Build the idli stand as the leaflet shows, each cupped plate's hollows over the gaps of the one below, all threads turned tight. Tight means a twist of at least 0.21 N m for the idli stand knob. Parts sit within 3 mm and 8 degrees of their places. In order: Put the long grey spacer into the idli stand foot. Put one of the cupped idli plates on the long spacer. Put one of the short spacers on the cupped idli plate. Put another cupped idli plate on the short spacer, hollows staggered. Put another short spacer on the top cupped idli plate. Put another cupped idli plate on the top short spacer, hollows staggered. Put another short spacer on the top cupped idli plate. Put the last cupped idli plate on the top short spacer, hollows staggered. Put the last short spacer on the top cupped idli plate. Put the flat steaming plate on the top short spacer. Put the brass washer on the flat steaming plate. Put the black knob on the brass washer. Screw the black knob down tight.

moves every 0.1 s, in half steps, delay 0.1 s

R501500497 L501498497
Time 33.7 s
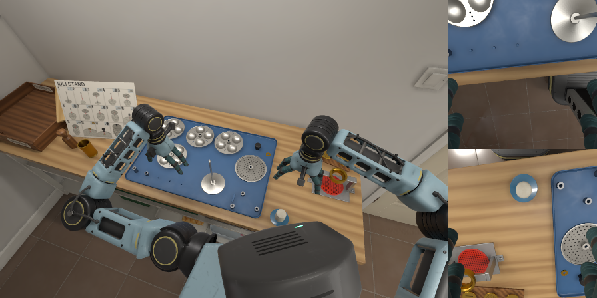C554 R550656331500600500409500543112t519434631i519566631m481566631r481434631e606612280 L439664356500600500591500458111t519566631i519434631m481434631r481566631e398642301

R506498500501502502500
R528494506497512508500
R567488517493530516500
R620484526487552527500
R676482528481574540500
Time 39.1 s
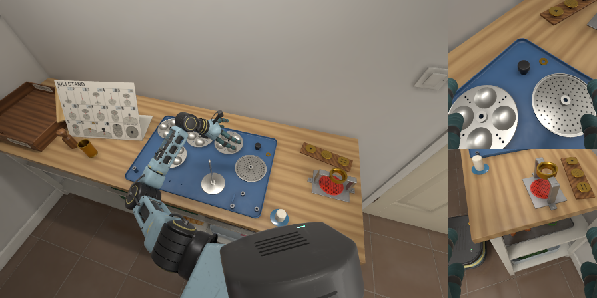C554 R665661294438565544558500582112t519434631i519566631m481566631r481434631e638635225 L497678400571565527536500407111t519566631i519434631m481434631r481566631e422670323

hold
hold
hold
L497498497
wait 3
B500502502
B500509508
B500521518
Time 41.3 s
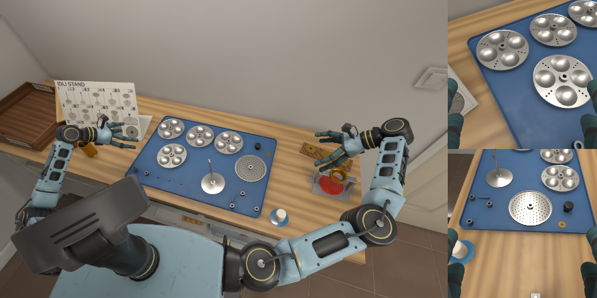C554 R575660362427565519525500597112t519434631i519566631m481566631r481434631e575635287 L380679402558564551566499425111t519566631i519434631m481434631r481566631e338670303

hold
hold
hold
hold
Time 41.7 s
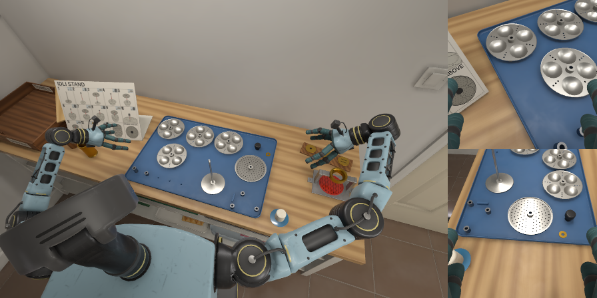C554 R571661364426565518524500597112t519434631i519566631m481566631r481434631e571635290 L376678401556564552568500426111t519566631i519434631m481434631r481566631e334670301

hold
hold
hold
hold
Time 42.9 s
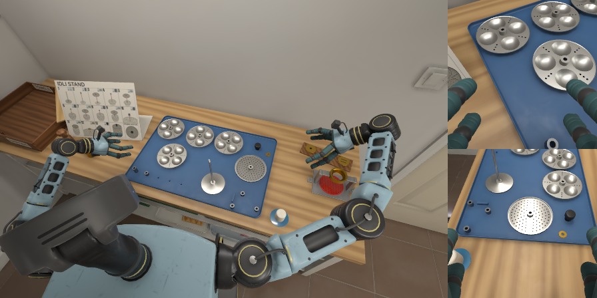C554 R571661364426565518524500597112t519434631i519566631m481566631r481434631e571635290 L379688394557563553568500426073t519544631i519454631m481454631r481546631e333674292

L514540471503500497500t500489500i500511500m500511500r500489500
L514542469t500488500i500511500m500511500r500489500
L514542469t500488500i500512500m500512500r500488500
L512542471501502497500t500494500i500512500m500512500r500488500
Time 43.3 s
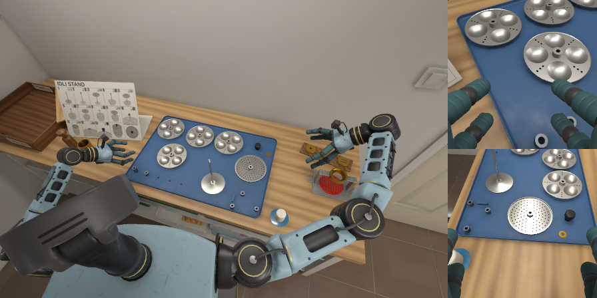C554 R571661364426565518524500597112t519434631i519566631m481566631r481434631e571635290 L381694390558562553568500426050t519532631i519465632m481465632r481535632e333676287

L513542473t500495500i500506500m500506500r500494500
L511540474t500498499i500502499m500502499r500498499
L507528480502500499500t500494498i500507498m500507498r500493498
L504514488t500499500i500502500m500502500r500498500
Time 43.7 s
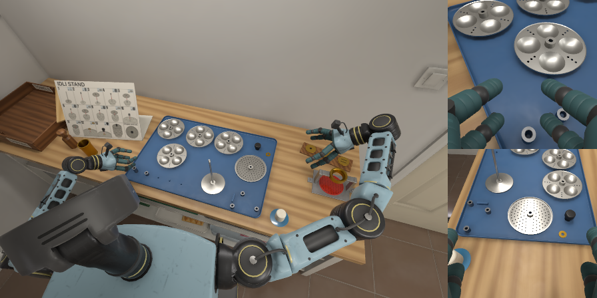C554 R571661364426565518524500597112t519434631i519566631m481566631r481434631e571635290 L384702385559561553567500426032t519523631i519475631m481475631r481525631e334679281

hold
hold
hold
L499514496
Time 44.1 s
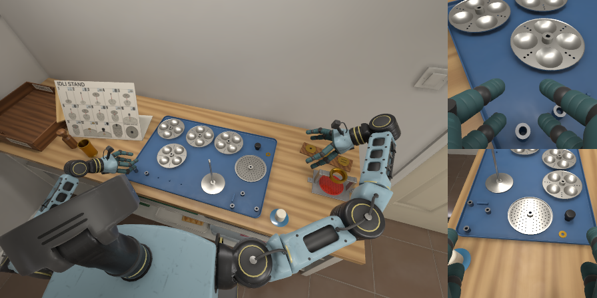C554 R571661364426565518524500597112t519434631i519566631m481566631r481434631e571635290 L384703384559560554567500426030t519523631i519477631m481477631r481523631e335680281

L498530494
L498540494
L498542494
L499538496
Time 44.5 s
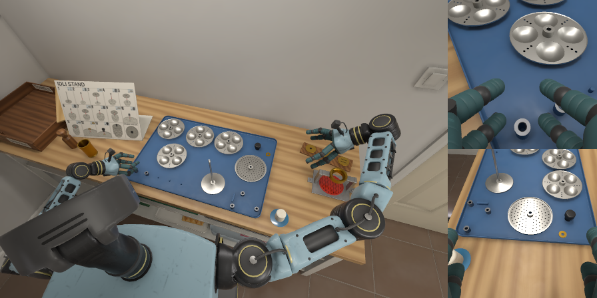C554 R571661364426565518524500597112t519434631i519566631m481566631r481434631e571635290 L384707384559560554567500426030t519523631i519476631m481476631r481524631e335681280

L499534498
L499522498
hold
hold
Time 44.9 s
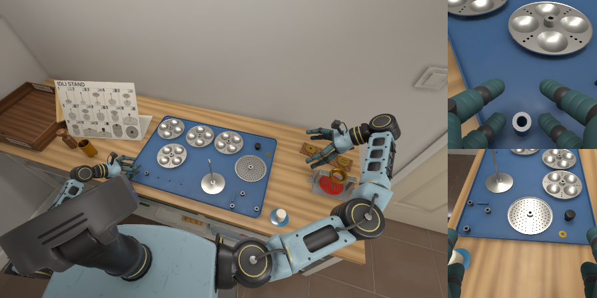C554 R571661364426565518524500597112t519434631i519566631m481566631r481434631e571635290 L384713384559560554567500426030t519523631i519476631m481476631r481524631e337683279

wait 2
Lm500511500r500489500
Lm500517496r500483496
Lm500517495r500483495
Lm500517493r500483493
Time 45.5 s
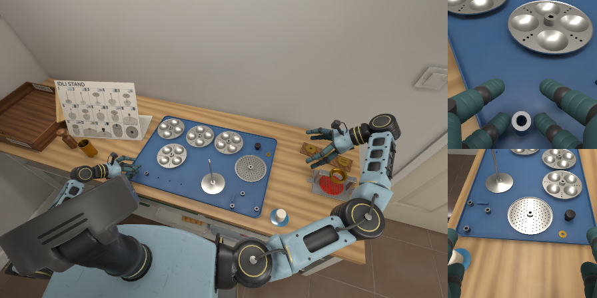C554 R571661364426565518524500597112t519434631i519566631m481566631r481434631e571635290 L384713384559560554567500426030t519523631i519476631m481484631r481516631e337683279

Lm500517493r500483493
hold
Lr500483493
hold
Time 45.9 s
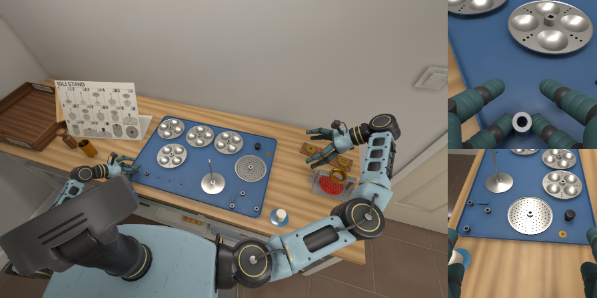C554 R571661364426565518524500597112t519434631i519566631m481566631r481434631e571635290 L384713384559560554567500426030t519523631i519476631m481486630r481513630e337683279

hold
L499474498m500517492
L503448497
L527420492500506500500
L552406486500510500500
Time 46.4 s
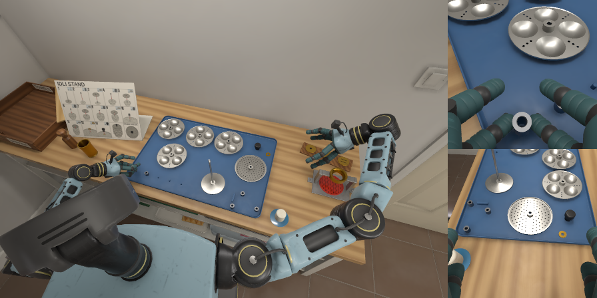C554 R571661364426565518524500597112t519434631i519566631m481566631r481434631e571635290 L385706384559560553567500426030t519523631i519476631m481486630r481513630e335681280

L582404479500516500500
L599408474499518498500
L611416471499520498500
L616420472499522498500
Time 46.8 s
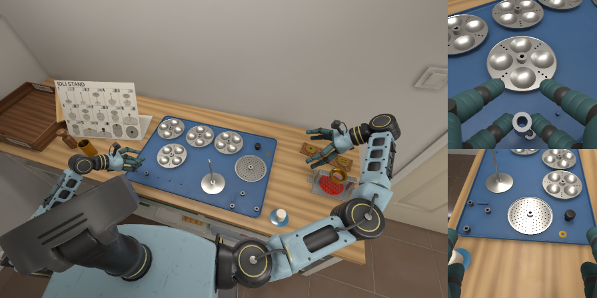C554 R571661364426565518524500597112t519434631i519566631m481566631r481434631e571635290 L398693380563561548561500421030t519523631i519476631m481486630r481513630e334679284

L619424470500522500500
L621426470502524499500
L623428469501524497500
L625430468501524497500
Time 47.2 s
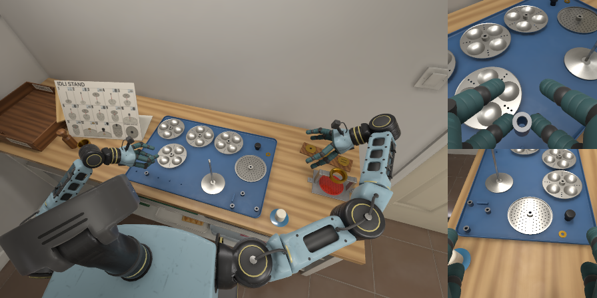C554 R571661364426565518524500597112t519434631i519566631m481566631r481434631e571635290 L418680375568561540551500414030t519523631i519476631m481486630r481513630e337678296

L627432467499524498500
L627432467500524500500
L629436467500524500500
L629440467502524499500
